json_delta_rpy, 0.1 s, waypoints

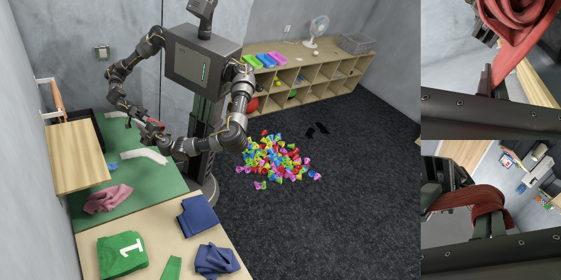R 390 -12 1151, 0 100 0, -64 0 -77, 5. L 473 -35 1190, -15 -98 -8, 49 -1 -87, 3. Base. Camera 1139 690 2058, -65 -32 -69, -56 81 15

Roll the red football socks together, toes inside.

{"right": {"position": {"x": -0.3, "y": -0.3, "z": 0.1}, "rotation": {"roll": -0.1, "pitch": 0.2, "yaw": 0.1}, "grip": 0.00}, "left": {"position": {"x": -2.4, "y": -0.4, "z": 4.6}, "rotation": {"roll": 0.1, "pitch": -2.6, "yaw": -0.1}, "grip": 0.00}, "base": {"forward": 0.0, "left": 0.0, "turn_left": 0.1}}
